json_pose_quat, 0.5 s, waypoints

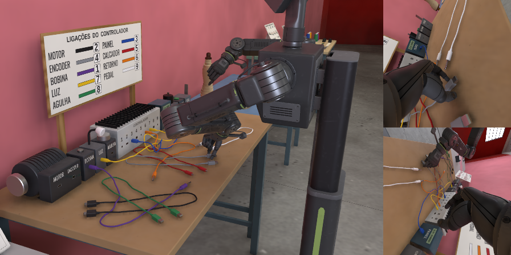R 451 -370 242, 57 5 -82, -9 100 0, 18, tips 12 18 105, 13 60 105, 6 37 62, -9 34 55, -18 33 49. L 345 -95 13, 22 14 -96, -61 79 -2, 18, tips 12 -18 105, 13 -60 105, 5 -37 62, -8 -34 55, -18 -32 50. Base. Camera -156 1332 652, 36 -87 -33, -92 -39 2
{"right": {"position": [0.451, -0.370, 0.242], "rotation": [0.301, -0.043, 0.953, 0.012], "gripper": 0.018, "thumb": [0.012, 0.018, 0.105], "index": [0.013, 0.060, 0.105], "middle": [0.006, 0.037, 0.062], "ring": [-0.009, 0.034, 0.055], "little": [-0.018, 0.033, 0.049]}, "left": {"position": [0.345, -0.095, 0.013], "rotation": [0.130, -0.322, 0.937, 0.031], "gripper": 0.018, "thumb": [0.012, -0.018, 0.105], "index": [0.013, -0.060, 0.105], "middle": [0.005, -0.037, 0.062], "ring": [-0.008, -0.034, 0.055], "little": [-0.018, -0.032, 0.050]}, "base": [0.000, 0.000, 0.000]}

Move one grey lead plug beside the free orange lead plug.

{"right": {"position": [0.452, -0.370, 0.242], "rotation": [0.300, -0.044, 0.953, 0.012], "thumb": [0.013, 0.018, 0.105]}, "left": {"position": [0.346, -0.095, 0.011], "gripper": 0.000, "thumb": [0.013, -0.024, 0.105], "index": [0.013, -0.055, 0.105], "middle": [0.005, -0.036, 0.063], "little": [-0.017, -0.033, 0.049]}}
